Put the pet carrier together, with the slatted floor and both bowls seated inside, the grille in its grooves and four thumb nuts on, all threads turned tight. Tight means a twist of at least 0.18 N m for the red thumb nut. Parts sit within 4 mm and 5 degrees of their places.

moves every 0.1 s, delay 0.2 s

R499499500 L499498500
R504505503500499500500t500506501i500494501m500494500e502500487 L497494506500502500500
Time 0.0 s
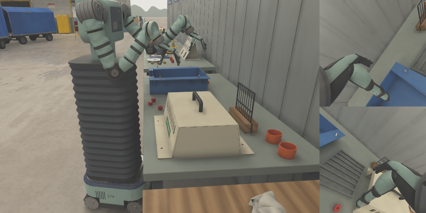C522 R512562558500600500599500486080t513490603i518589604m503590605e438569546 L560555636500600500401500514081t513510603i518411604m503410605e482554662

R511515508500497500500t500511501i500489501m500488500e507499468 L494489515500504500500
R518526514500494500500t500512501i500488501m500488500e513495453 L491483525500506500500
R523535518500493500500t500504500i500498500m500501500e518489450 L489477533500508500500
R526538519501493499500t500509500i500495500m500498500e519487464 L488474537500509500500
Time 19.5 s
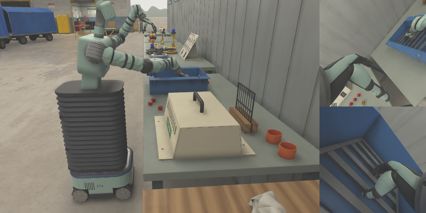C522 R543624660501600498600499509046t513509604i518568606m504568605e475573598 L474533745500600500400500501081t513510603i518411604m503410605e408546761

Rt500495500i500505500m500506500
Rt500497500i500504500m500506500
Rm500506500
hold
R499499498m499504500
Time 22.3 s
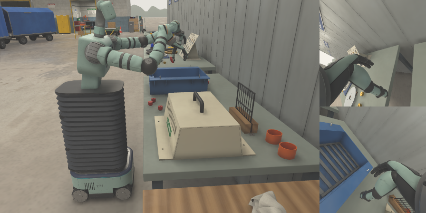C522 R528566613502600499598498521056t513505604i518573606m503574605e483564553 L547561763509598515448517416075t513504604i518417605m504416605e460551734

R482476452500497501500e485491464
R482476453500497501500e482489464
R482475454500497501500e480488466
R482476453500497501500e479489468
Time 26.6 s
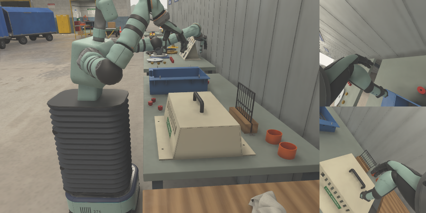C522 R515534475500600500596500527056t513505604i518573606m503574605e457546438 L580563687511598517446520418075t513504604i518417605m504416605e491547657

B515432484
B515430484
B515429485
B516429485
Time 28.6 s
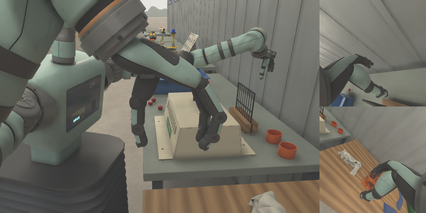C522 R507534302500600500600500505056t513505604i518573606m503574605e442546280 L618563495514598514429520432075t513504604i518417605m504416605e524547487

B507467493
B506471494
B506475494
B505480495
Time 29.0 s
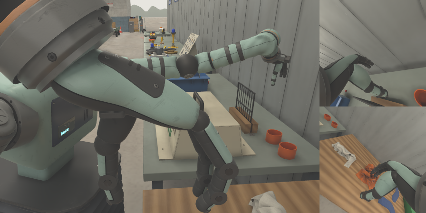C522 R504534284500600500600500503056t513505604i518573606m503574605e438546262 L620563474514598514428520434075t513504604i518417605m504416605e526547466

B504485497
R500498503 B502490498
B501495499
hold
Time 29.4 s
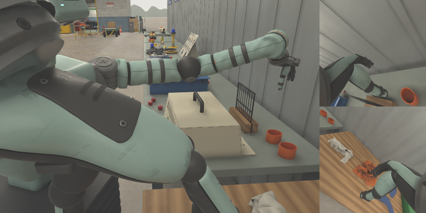C522 R501534271500600501600500501056t513505604i518573606m503574605e435546252 L620563459515598514426520435075t513504604i518417605m504416605e526547455

hold
hold
hold
hold
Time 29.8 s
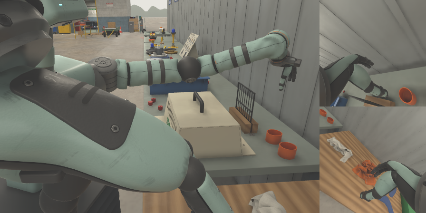C522 R501534270500600500600500501056t513505604i518573606m503574605e435546251 L620563458515598513426520435075t513504604i518417605m504416605e526547453

hold
hold
hold
L498510502
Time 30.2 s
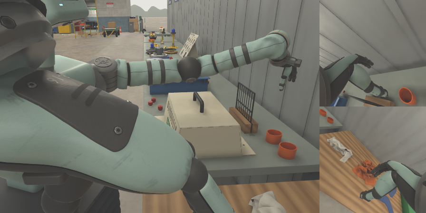C522 R501534270500600500600500501056t513505604i518573606m503574605e435546251 L620563458515598513426520435075t513504604i518417605m504416605e526547453

L498523504
L499534505
L499541506499499500500
L499544506
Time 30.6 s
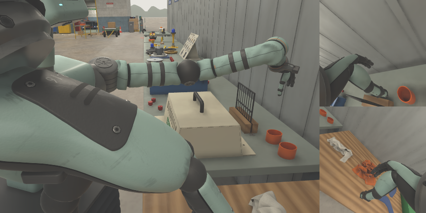C522 R501534270500600500600500501056t513505604i518573606m503574605e435546251 L620570459515598514426520435075t513504604i518417605m504416605e526550455

L499545506500499499500
L498545506
L498544506
L498539505500499500500
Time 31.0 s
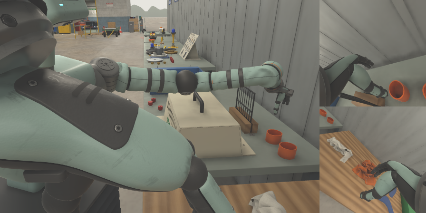C522 R501534271500600500600500501056t513505604i518573606m503574605e435546251 L621591462515598514427520434075t513504604i518417605m504416605e524560457

L498533503
L498526502
L498520501
L498510501
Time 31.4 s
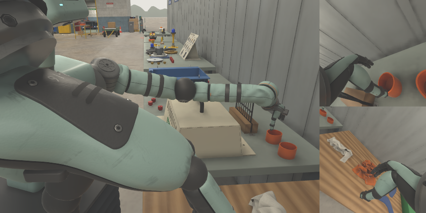C522 R501534271500600500600500501056t513505604i518573606m503574605e435546251 L621608463515598514428520434075t513504604i518417605m504416605e523567456

hold
L498498500
hold
L498499500
L498506500
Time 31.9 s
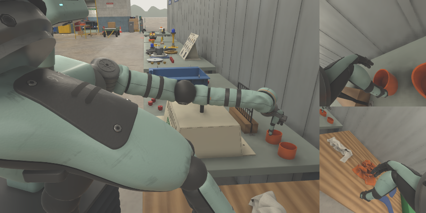C522 R501534271500600500600500501056t513505604i518573606m503574605e435546251 L621612464515598514428520434075t513504604i518417605m504416605e523569455

L498513500
L498516500
L498514500
L497507500
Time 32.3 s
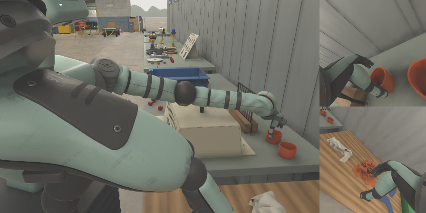C522 R501534271500600500600500501056t513505604i518573606m503574605e435546251 L621617463515598514428520434075t513504604i518417605m504416605e523570453

L497501501
hold
hold
Lt500496500i500504500m500503500
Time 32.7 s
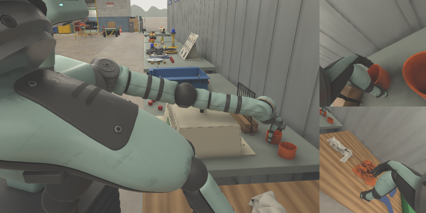C522 R501534271500600500600500501056t513505604i518573606m503574605e435546251 L621620463515598514428520434075t513504604i518417605m504416605e523571451

Lt500490500i500509500m500508500
Lt500487500i500512500m500512500
Lt500494500i500511500m500512500
Li500501500m500505500
Lt500494500i500502500m500499500
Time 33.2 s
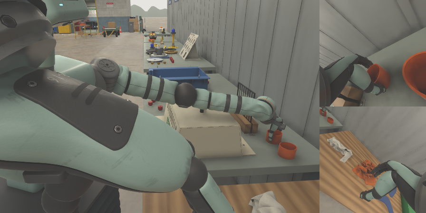C522 R501534270500600500600500501056t513505604i518573606m503574605e435546251 L621620463515598514428520434056t513495604i518426605m504426605e523571451

Lt500485500i500505500m500500499
Lt500480499i500510500m500503500
Lt501481499i499511500m500506500
Li499512499m500507499
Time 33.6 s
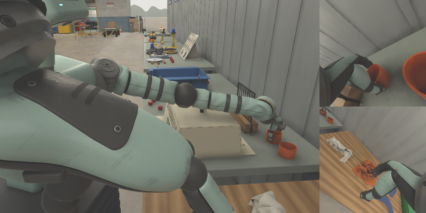C522 R501534271500600500600500501056t513505604i518573606m503574605e435546251 L621620463515598514428520434055t513494604i518427605m503425605e523571451

Lm500507499
Lt501483498
hold
R500499499t500497500i500503500m500503500 L498496500
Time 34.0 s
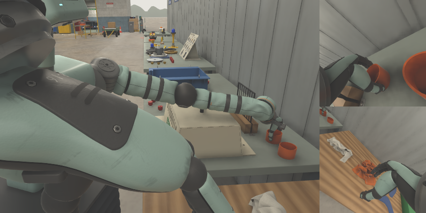C522 R501534270500600500600500501056t513505604i518573606m503574605e435546251 L621620463515598514428520434054t513493605i518427605m503426605e523571451

R506503492500503500500t500492500i500509500m500508500 L498487500
R512509483500507500500t500491500i500509500m500509500 L497477501
R519513475500511500500 L497469501499500500500
R523516469499513500500e522519506 L497464500e501488512
R525518467499514500500e527521508 L495456499500502500500e500486516
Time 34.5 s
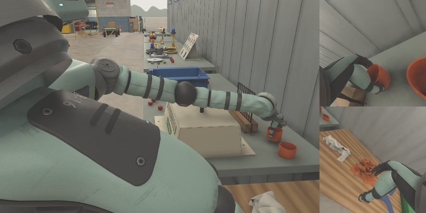C522 R505536267500600501600500496070t513498605i518581606m503581606e437548251 L621615464515598514428520434054t513493605i518427605m503426605e523570453

R527518466500514499500 L491450498500504500500e498487519
R526518466499514499500 L483448496499508501500
R525518466498514500500 L475451494498513502500
R526518466499514500500 L469458493498516502500
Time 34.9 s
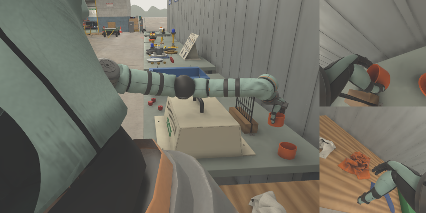C522 R515543254499600501598501478075t513495604i518583606m503583605e446555255 L620600463515598513427520435054t513493605i518427605m503426605e522565462

R526518467499514499500 L466466492498517502500
R526518467498514499500 L466470491499518503500
R526518466498514499500 L466471490499519504500
R525517467498514499500 L466471489498519504500
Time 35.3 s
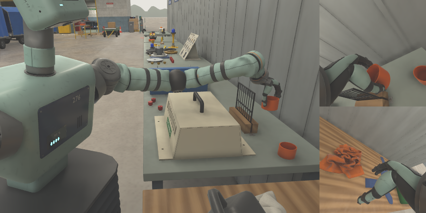C522 R529553237499600502590501456075t513495604i518583606m503583605e457559260 L607579459516599507413517454054t513493605i518427605m503426605e515563476

R524516469499513499500 L465471490499518503500
R519512475499511499500 L465471490499518503500
R513508483498508499500 L466471490499519504500
R506503491 L466471490499519504500
